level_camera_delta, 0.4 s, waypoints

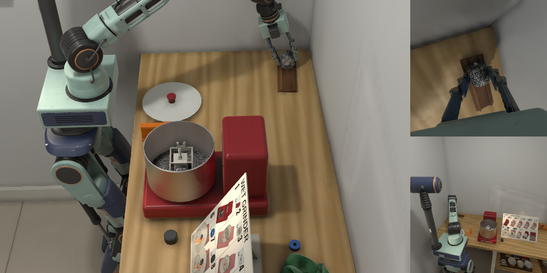R 251 1408 1811, 34 94 -1, 94 -34 -4, 50. Base. Camera 1453, -2 71 71, 100 3 0

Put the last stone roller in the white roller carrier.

R498468498500500500491 B500500500
